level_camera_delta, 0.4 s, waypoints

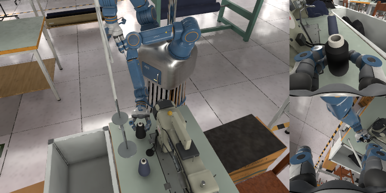R -169 486 893, 0 100 0, 72 0 -70, 115, tips 0 -72 116, 15 70 117, -15 70 117. L -51 866 640, -2 32 -95, -100 0 3, 39, tips 0 31 115, 15 -29 117, -15 -32 117. Camera 1722, -2 70 71, 100 3 0

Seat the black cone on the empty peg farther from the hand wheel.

R500500501500500500500 L470388608500520500485t500482492i500515494m500515494
